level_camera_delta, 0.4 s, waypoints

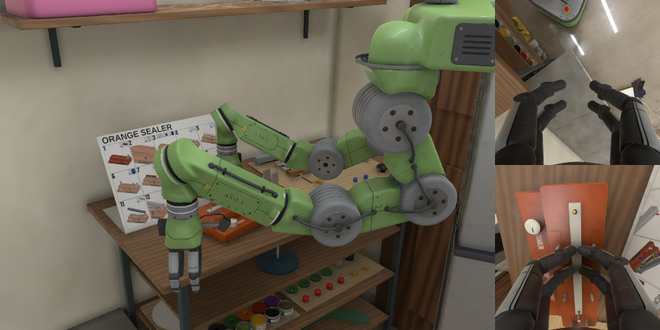R -64 639 1280, 0 100 0, -70 0 71, 1, tips 18 -8 145, 18 9 145, -18 9 145, -18 -11 145. L -127 572 786, 0 100 0, 2 0 -100, 35, tips 18 25 147, 18 -25 147, -18 -25 147, -18 25 147. Base. Camera 716, 0 38 92, 100 1 0

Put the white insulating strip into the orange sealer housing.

R500500500500500500522t500487502i500512502m500512502r500491501 L500500500500500500501t500501500i500500500m500500500r500500500 B500500500
